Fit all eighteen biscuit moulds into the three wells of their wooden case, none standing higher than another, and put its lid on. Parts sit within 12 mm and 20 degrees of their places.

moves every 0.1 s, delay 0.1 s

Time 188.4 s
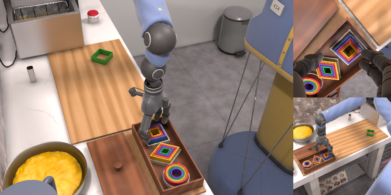C543 R503717452502600500547499588087t500445677i515554678m485553678e488595551

R479499549e491497545
R479500550
R479499550
R478498550
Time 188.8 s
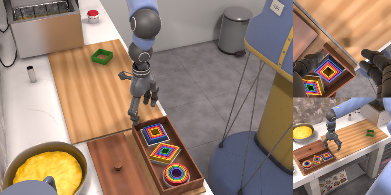C543 R494717474502600501546498589087t500445677i515554678m485553678e484593572

R478498549501499500500e498498547
R479499550e500498546
R479499549e501500546
R479498550e502503548
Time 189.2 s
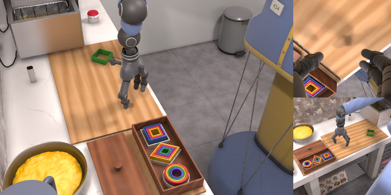C543 R483717498502600501545498589087t500445677i515554678m485553678e484592598

R478498550501499501500e504502547
R479499550e506502545
R479499550e507503545
R478498549e508505544
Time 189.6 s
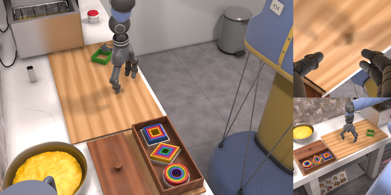C543 R475717517502600501544498590087t500445677i515554678m485553678e485592614

R478498550e510505543
R479499550501499500500e511505542
R479498550e512505541
R478498550e513506539
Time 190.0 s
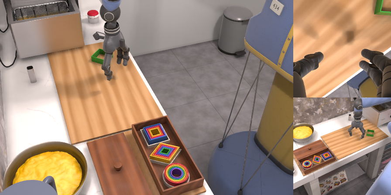C543 R464717541502600502543498590087t500445677i515554678m485554678e492594638

R479499549e514506538
R479499549
R479498549501499501500
R480500547
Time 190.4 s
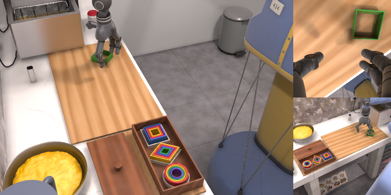C543 R454717563502600502543498590087t500445677i515554678m485553678e498597654

R481502544e512508525
R484505535e509507519
R488508527e506507513
R494509515
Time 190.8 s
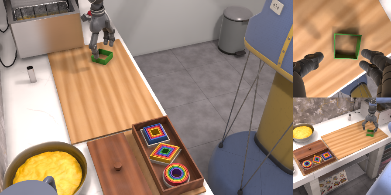C543 R447719578501600502542498591087t500445677i515554678m485554678e502599662

R499507506
R501503501
hold
hold
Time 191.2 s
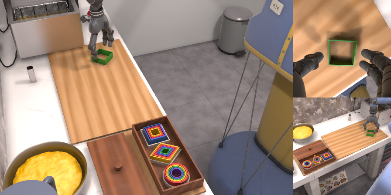C543 R446722581501600502542497591087t500445677i515554678m485554678e503601664

R501506500t500504500i500496500m500496500
R501512500t500505500i500495500
R501514500t500505500i500495500m500495500
R501510500500500500500t500505500i500495500m500495500
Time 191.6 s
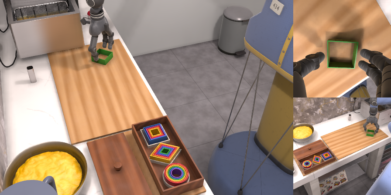C543 R446725581501600502542497591080t500448677i515550678m485550678e502602663

R502505500t500505500i500495500m500495500
Rt500505500i500495500m500495500
Rt500500499i500499500m500495500
Rt500502500i500499500m500498500
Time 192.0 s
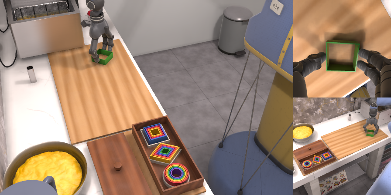C543 R446728581501600502542497591072t500452677i515546678m485546679e502603663

Rt500505499i500497499m500498499
hold
Ri500497500
Rm500497500
R501497499t500504500
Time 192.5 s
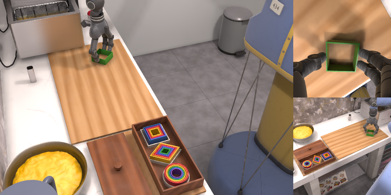C543 R446728581501600502542497591071t500453676i515546678m485546678e502603663

R501493499i500496500
R502486499
R504475496500501500500
R506467489500503499500e501487497
